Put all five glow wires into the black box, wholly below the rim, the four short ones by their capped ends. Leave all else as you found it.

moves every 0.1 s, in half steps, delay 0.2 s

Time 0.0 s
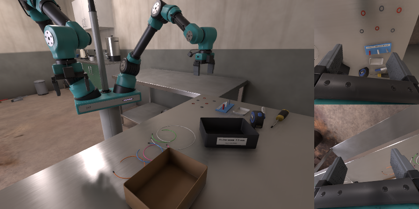C522 R413542394500600500587500550094 L562542463500600500587500548094

hold
R494500499500502500500 L498502493
R485500494500504500500 L492506484498498500489
R472500487500506500500 L483514467499496498500
R457500481500510500500 L474522448497494497486
R440500475500514500500 L465530432495492497500
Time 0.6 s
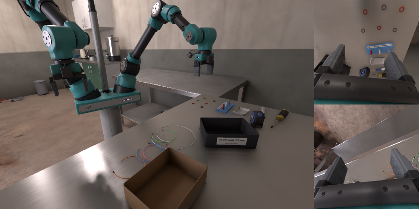C522 R411542393500600500588500548094 L561543460501600499587500549083

R431500473500516500500 L462532421495490497486
R431500473500516500500 L459536416495490497500
R438500475500514500500 L459536414493488494487
R451500480500510500500 L459536416493488494500
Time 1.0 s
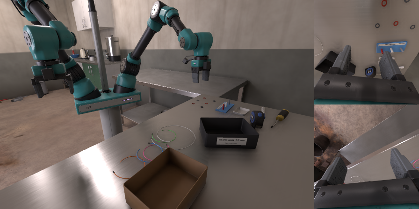C522 R398542388500600500592500538094 L553549445503600496584499555060

R468500486500506502500 L457538415493490496487
R483500492500504502500 L459536416493490496500
R495500497 L459536414495490497487
L459536416495490495500
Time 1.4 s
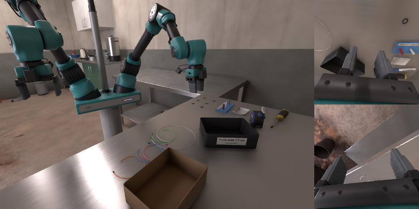C522 R389542384500600500595500532094 L544558426507599492579499562038

L459536416493490494487
L460532420493490496500
L466530430495492497500
L474522446495494497500
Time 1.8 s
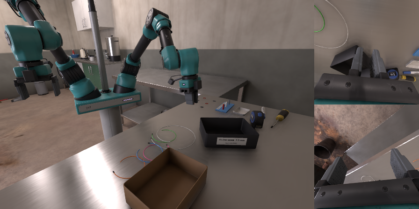C522 R388542384499600500595501531094 L534566407512599488573499568017

L482516465
L490508481498498500500
hold
L500500498
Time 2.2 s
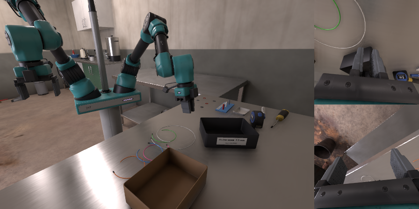C522 R388542383499600500595501531094 L529570397514598486571500571017

hold
hold
L500504500
L500514498
L501530496
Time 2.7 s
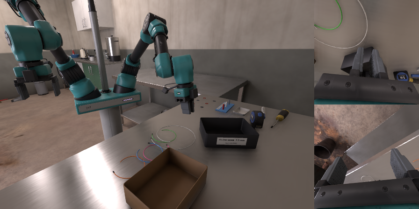C522 R388542384500600500595501531094 L529570396514598486570500571017

L501544494
L501552494
L502556492
L501546494
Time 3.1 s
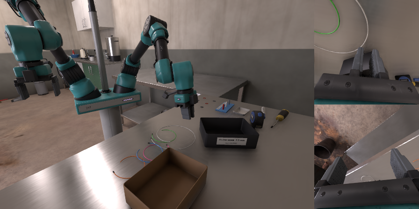C522 R388542384500600500595501531094 L529578395514598486570500571017

L501532496
L500516498
hold
hold
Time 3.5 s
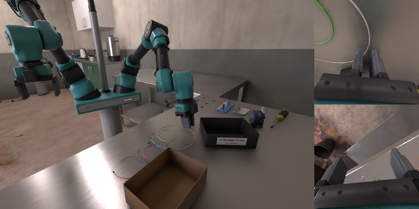C522 R388542384499600500595501531094 L529586394514598486570500571017

hold
L500502500
L500506500
L500508500
L500508500
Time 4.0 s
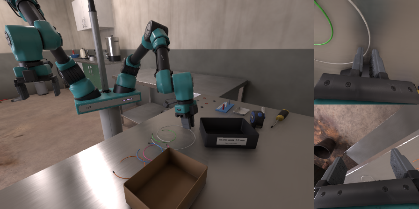C522 R388542384500600500595501531094 L529587394514598486570500571017

L500508500
L500510500
L500510500
L500500500
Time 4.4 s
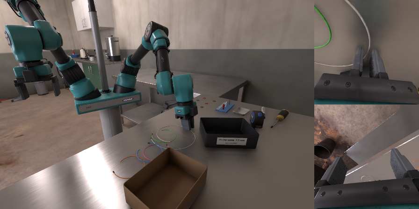C522 R388542384500600500595501531094 L529589394514598486570500571017

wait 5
L500502498500500498484
hold
hold
L504502501
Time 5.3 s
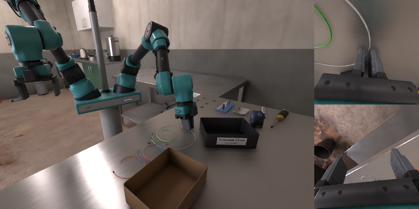C522 R388542384500600500595501531094 L529589394514598486570499571007

R500500500 L502502500498500500500
hold
hold
L500496500
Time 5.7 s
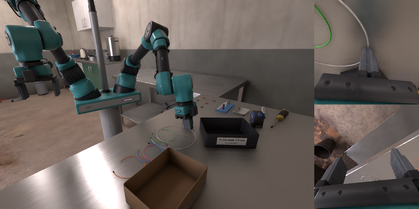C522 R388542384500600500595501531094 L529589394515598486570500571000

L500486502
L496468499500498500500
L493452496
L489434493498496501500
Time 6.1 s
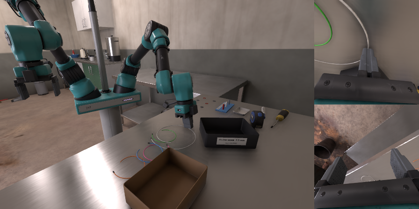C522 R388542384500600500595501531094 L529587394515598486570500571000

L488422491497494503500
L485416486497492503500
L483414484495492503500
L481410483495492503500
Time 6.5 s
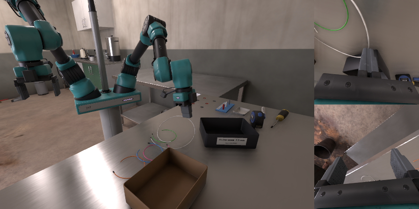C522 R388542384499600500595501531094 L527572392514598485567502574000

L481408483495492503500
L481412483495490505500
L481410483495490505500
L483414484497492503500
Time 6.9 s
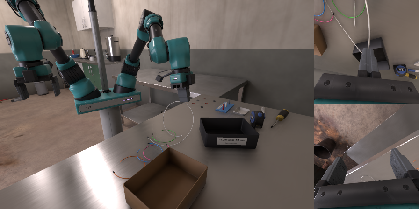C522 R388542384499600500595501531094 L523554389513598482563506577000

L482412481495492503500
L484412482495492503500
L483412484495492503500
L485420486495492503500
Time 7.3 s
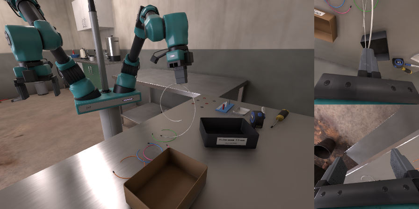C522 R388542384499600500595501531094 L519535385511597479557511581000

L487432486497494503500
L490452489498496501500
L493472494
L497486497500498500500
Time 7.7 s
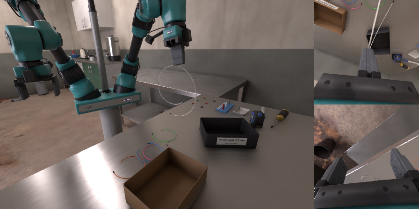C522 R388542384499600500595501531094 L516517382510597477552515584000

hold
L500500500
hold
hold
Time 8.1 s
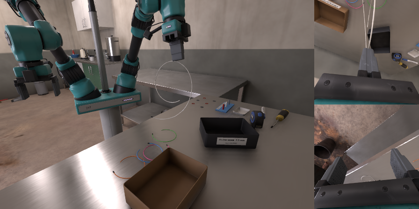C522 R388542384499600500595501531094 L515513381510597477551515585000

hold
hold
hold
hold
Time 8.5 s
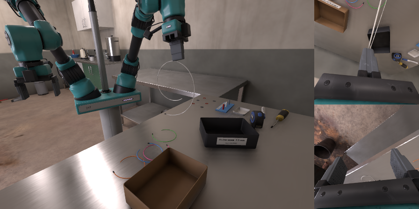C522 R388542384500600500595501531094 L515513382510597477551515585000

hold
L502500500
L508498500498498500500
L517498498494494499500
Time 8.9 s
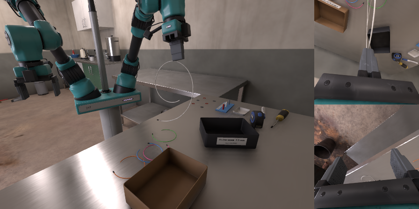C522 R388542384500600500595501531094 L515513382510597476551515585000

L530498495490488498500
L545496494488482497500
L561494494484478496500
L570492492481474493500
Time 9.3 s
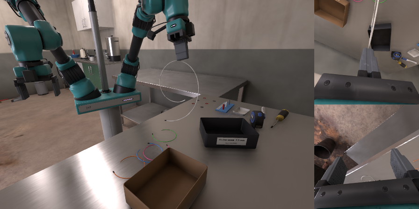C522 R388542384500600500595501531094 L520512381513595472546519587000

L574492491479472493500
L576492492479472493500
L578492492479472493500
L578492492479472495500
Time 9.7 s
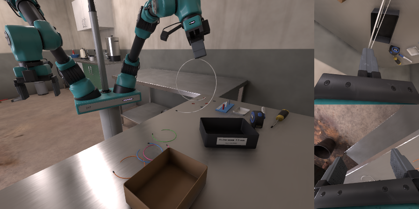C522 R388542384500600500595501531094 L535511379523590463529530591000

L576492492481472495500
L576494494481472493500
L567504494485476494500
L556514497488480497500
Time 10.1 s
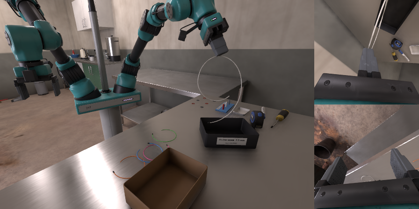C522 R388542384500600500595501531094 L553509377536583456511543590000

L542532498496486501500
L530548503501490504500
L517562504506496508500
L509570506510500511500
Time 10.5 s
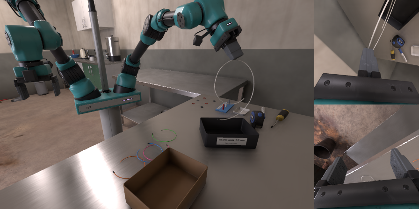C522 R388542384500600500595501531094 L564514377542580457499548588000

L507576504510502511500
L508574502508502510500
L511572499504502509500
L514572495499502506500
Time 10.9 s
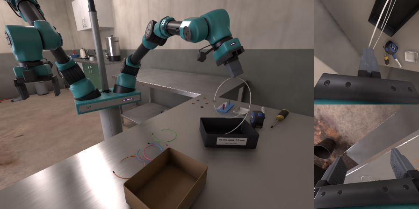C522 R388542384500600500595501531094 L566529378536585462495542590000

L519570490495502505500
L522568485491502502500
L525566481488504497500
L524560477487506495500
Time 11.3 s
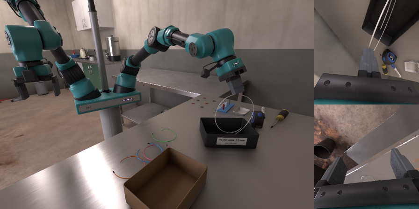C522 R388542384500600500595501531094 L570545376531586460494544590000

L521560472485508492500
L513558470488508489500
L502558474493510488500
L495558480500512490500
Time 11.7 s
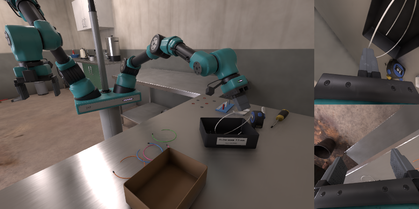C522 R388542384500600500595501531094 L575559371533580450501552585000

L489556493507512496500
L480554505514512501500
L474544512517508504500
L470540511518504509500
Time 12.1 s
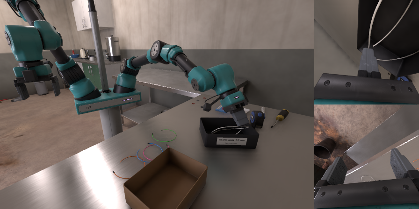C522 R388542384499600500595501531094 L573572368533580449511550586000

L470536505514500510500
L470534497506496508500
L476526490501492504500
L481522485500490502500
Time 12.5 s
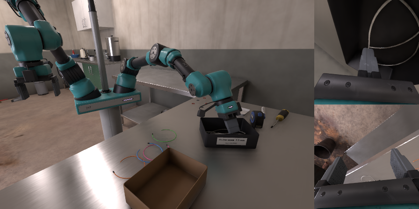C522 R388542384499600500595501531094 L567580370527587458510541591000

L487516486498492500500
L492510490498496500516
hold
hold
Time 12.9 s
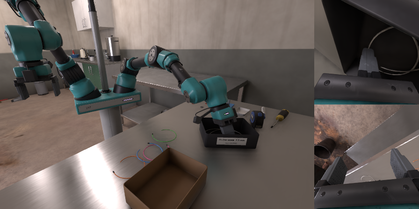C522 R388542384499600500595501531094 L563585367529587459504541591000

hold
hold
hold
L500498500498496501500
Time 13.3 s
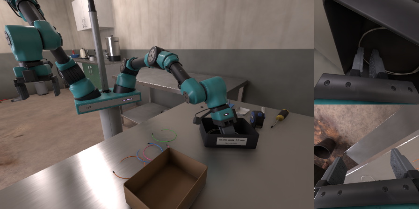C522 R388542384500600500595501531094 L563585367528587459504542591016

L501496502497492505500
L503494503496486509500
L503492505493480513500
L501488504492476517500
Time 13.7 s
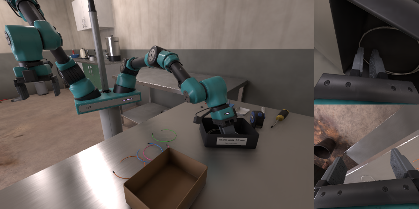C522 R388542384500600500595501531094 L563584367528587459499543590016

L503484505491474518500
L503486505489474518500
L505482505489474518500
L502474507494478517500
